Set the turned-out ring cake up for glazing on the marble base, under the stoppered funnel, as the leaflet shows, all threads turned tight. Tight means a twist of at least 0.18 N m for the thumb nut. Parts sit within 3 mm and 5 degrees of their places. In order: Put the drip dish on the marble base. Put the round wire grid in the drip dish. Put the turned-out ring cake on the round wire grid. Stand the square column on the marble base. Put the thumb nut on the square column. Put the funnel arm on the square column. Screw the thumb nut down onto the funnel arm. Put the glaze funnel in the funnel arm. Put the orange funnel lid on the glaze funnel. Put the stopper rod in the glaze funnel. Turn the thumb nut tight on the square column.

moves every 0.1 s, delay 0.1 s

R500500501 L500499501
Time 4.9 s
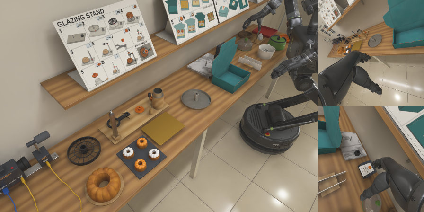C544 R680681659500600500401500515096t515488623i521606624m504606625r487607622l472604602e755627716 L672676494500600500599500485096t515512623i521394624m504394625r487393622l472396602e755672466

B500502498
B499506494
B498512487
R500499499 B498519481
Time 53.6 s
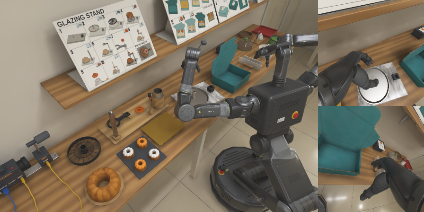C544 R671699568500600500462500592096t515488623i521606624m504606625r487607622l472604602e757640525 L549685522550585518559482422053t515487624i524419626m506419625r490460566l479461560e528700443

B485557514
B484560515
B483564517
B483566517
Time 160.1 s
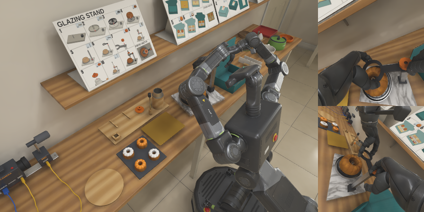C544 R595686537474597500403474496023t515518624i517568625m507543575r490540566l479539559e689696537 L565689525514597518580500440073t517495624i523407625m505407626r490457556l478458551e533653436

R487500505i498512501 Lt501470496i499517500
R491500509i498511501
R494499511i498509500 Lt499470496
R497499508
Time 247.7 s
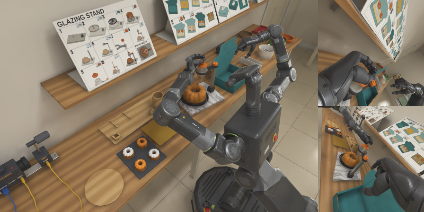C544 R627675549466594497406466492046t514505624i515588625m507544574r490540566l479539560e701700529 L561668527587499550550496413015t515468625i524438625m506438625r490457556l478458551e504665409

L500499498
L500500498
L500500498499500500500
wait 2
L500499499
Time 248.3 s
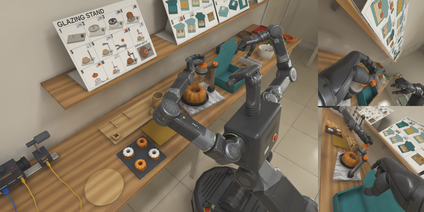C544 R627675549466594497406466492046t514505624i515588625m507544574r490540566l479539560e701700529 L561668527587499550550495413015t515468625i524438625m506438625r490457556l478458551e504665409

L500499499500500499500
hold
L500499498
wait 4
L500500498499500500500
L500501498
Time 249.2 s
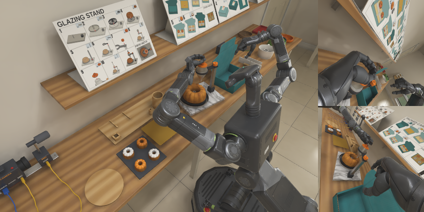C544 R627675549466594497406466492046t514505624i515588625m507544574r490540566l479539560e701700529 L561669527587499550550494413015t515468625i524438625m506438625r490457556l478458551e504665409

hold
L500501499
L500501499
hold
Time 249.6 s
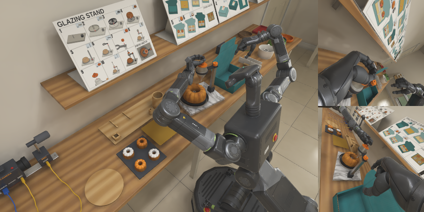C544 R627675549466594497406466492046t514505624i515588625m507544574r490540566l479539560e701700529 L561669527587499550550493413015t515468625i524438625m506438625r490457556l478458551e504665409

L501500498
L501501498
hold
L500499499
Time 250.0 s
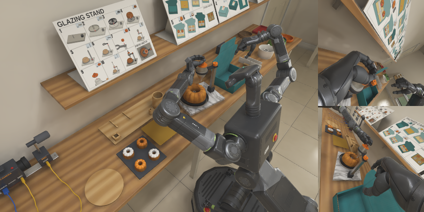C544 R627675549466594497406466492046t514505624i515588625m507544574r490540566l479539560e701700529 L561670527587499550550494413015t515468625i524438625m506438625r490457556l478458551e504665409

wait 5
L500499498t500491497i499504499m500504498
L499499498t500496499i500502500m500502499
Lt500501500i500499500m500499500
L497499497t500501500m500499500
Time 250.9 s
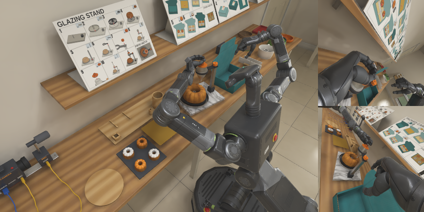C544 R627675549466594497406466492046t514505624i515588625m507544574r490540566l479539560e701700529 L561670527587499550550493413016t515469625i524438626m506437625r490457556l478458551e504665409

L490499493t500502500i500498500m500498500
L482499487t500502500i500498500m500498500
L476499479t500505500i500495500m500495500r500501501l500501501
L474498473t500509500i500490500m500491500r500500503
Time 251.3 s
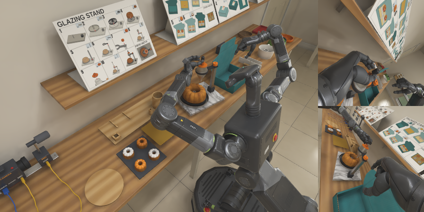C544 R627675549466594497406466492046t514505624i515588625m507544574r490540566l479539560e701700529 L556670524587499550550493414021t515471625i524436626m506435625r490457556l478458551e502668406

L473498468t500513500i500486500m500486500r500502506l500501504
L472499465t500516499i500484500m500484500r500501503
L475500469t500517500i500484500m500483500r500503504l501501506
L481500476m500490500r500502504
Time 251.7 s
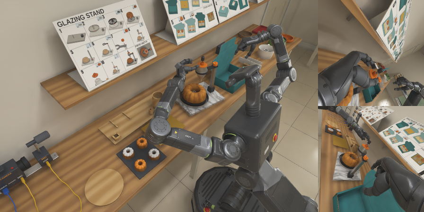C544 R627675549466594497406466492046t514505624i515588625m507544574r490540566l479539560e701700529 L546670512587499550550493414054t515487625i524418626m507418625r490459561l478460555e495678394

L490499487t500506500l501501504
Ll500500502
Lr500499501l500500501
Lr500499501
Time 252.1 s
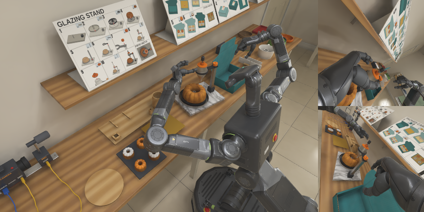C544 R627675549466594497406466492046t514505624i515588625m507544574r490540566l479539560e701700529 L542670508587499550550494414070t515496625i524411626m507411625r490461565l479461559e493684388

L500499498
L503503500501500500500t500506500i500494500m500493500
L507510505t500512500i500488500m500488500
L513520512502499501500t500511499i499492500m500489500
L516526517502498502500i500494499
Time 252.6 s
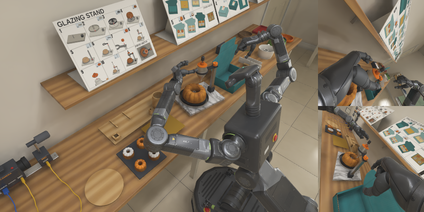C544 R627675549466594497406466492046t514505624i515588625m507544574r490540566l479539560e701700529 L543672509587499550550494413083t515502625i524404626m507404625r490460566l479461559e493684389

L520530519503498502500
L521531520503498502500t500501500i500498500
L521528519
L521519517501498501500
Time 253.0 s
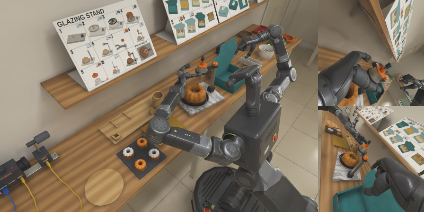C544 R627675549466594497406466492046t514505624i515588625m507544574r490540566l479539560e701700529 L550683516586499552552498414095t515508624i524397625m507398625r490460566l479461559e495679398

L521510514
L520504512501499501500
L518501510
L516499509
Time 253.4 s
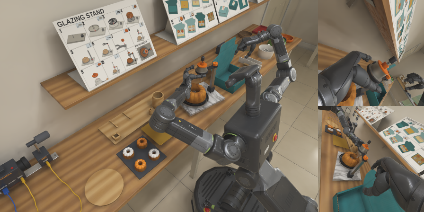C544 R627675549466594497406466492046t514505624i515588625m507544574r490540566l479539560e701700529 L558689523585499553553500415095t515508624i524398626m507398625r490460566l479461559e500672408

L512498506
hold
L502498499
hold
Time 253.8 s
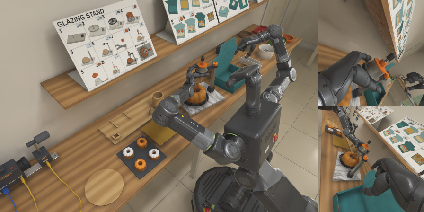C544 R627675549466594497406466492046t514505624i515588625m507544574r490540566l479539560e701700529 L562689526585500553553500415095t515508624i524398626m507398625r490460566l479461559e503669413

hold
hold
L501499497
L502499495
L503499493
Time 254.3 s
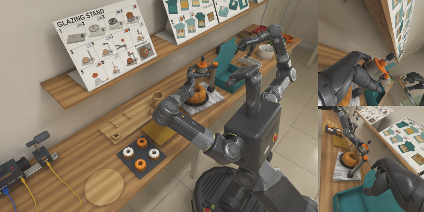C544 R627675549466594497406466492046t514505624i515588625m507544574r490540566l479539560e701700529 L563689526585499553553500415095t515508624i524398626m507398625r490460566l479461559e504669413

L503499493
L503499494
L503499495499500500500
L503499494
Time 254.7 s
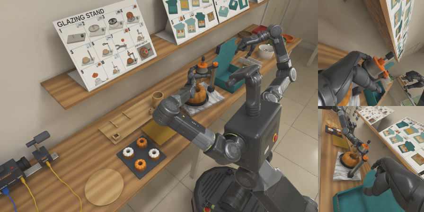C544 R627675549466594497406466492046t514505624i515588625m507544574r490540566l479539560e701700529 L564689524585499553553500415096t515508624i524398626m507397625r490460566l479461559e504667412

L503499494
L503499494
L503499494m499502500
hold
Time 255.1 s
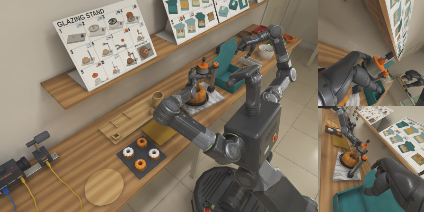C544 R627675549466594497406466492046t514505624i515588625m507544574r490540566l479539560e701700529 L565689522585500553553499415096t515508624i524398626m507395625r490460566l479461559e504666411

L502499496
L501499497m499505501
hold
Lm499506501
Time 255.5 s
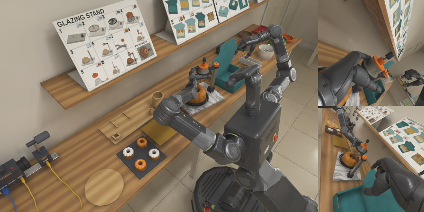C544 R627675549466594497406466492046t514505624i515588625m507544574r490540566l479539560e701700529 L565689522585500553553500415096t515508624i524398626m507395625r490460566l479461559e505665410

Lm499506501
L502499496m499507501
L503499494
L504499493m498507501
L504499494m498509501
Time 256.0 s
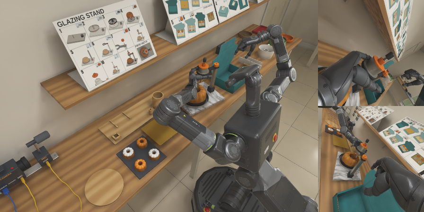C544 R627675549466594497406466492046t514505624i515588625m507544574r490540566l479539560e701700529 L566689521585500553553500415096t515508624i524398626m507394625r490460566l479461559e505665410

hold
L503500496m499512501
Lm499513501
Lm500514501
Rt500501500i500499500 Lm500515501
R492498495501499498500t500507500i500494500
R479497492501497495500t500511500i500489500 Lm499516500
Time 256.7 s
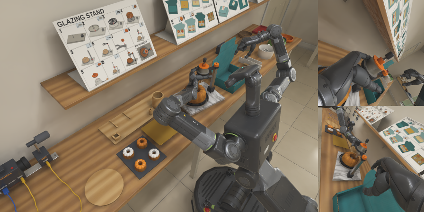C544 R627675549466594497406466492046t514505624i515588625m507544574r490540566l479539560e701700529 L566689520585500553553500415096t515508624i524398626m506393625r490460566l479461559e505664410

R462496488501495491500t501507500i501494500r500500499 Lm499517500
R449496484502494488500t500499500i500499500r500501500 Lm499517500
R443496482502494486500t500502500i500498500 Lm499518501
R440496481503493486500t500507499i500491499
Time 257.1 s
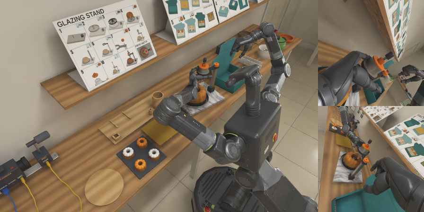C544 R615674546476597497404476486034t515513624i515580625m507544574r490540566l479539559e691695536 L566689521584500554554500416096t515508624i524398626m506395624r490460566l479461559e505664410

R443498482502493487500t501500500i500499500e445473519 Lm499518501
R447503482502493488500t500501500i500501500 Lm499518501
R461510486502495491500 Lm499519501
R477518491502497495500
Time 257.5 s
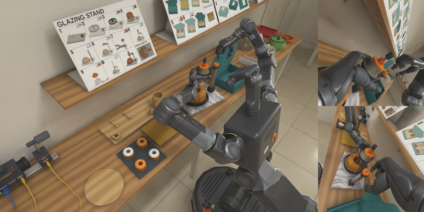C544 R593674539495600499403495477031t515515624i515577625m507544574r490541566l479539560e669685544 L566689521585500553553500415096t515508624i524398626m506395624r490460566l479461559e505664410

R491516495501499498500 Lm500520501
hold
hold
Lm499520501
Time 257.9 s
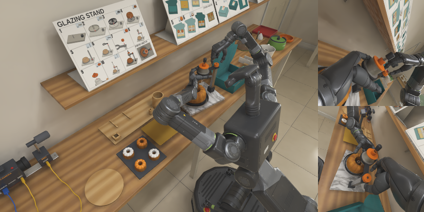C544 R587680537500600500403500474030t515516624i515578625m507544574r490541566l479539560e665685545 L566689521584500554554500416096t515508624i524398626m507396625r490460566l479461559e505664410

hold
R501500498t500503500i500497500 Lm499521500
R501504498t500505500i500495500
R501508498t500500501i500499500 Lm499521500
R501510498500501500500t500503500i500497500 Lm499521500
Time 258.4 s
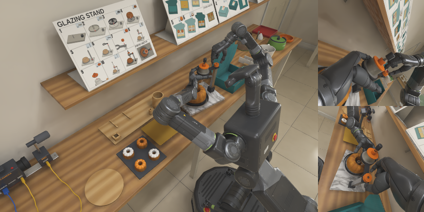C544 R587681537500600500403500474025t515519624i515574625m507544574r490541566l479539560e665685545 L566689521584500554554500416096t515508624i524398626m506396625r490460566l479461559e505664410

R501509498t501500500i500500501
R501505498t500501500i500499500
Ri500501500 Lm499522500
hold
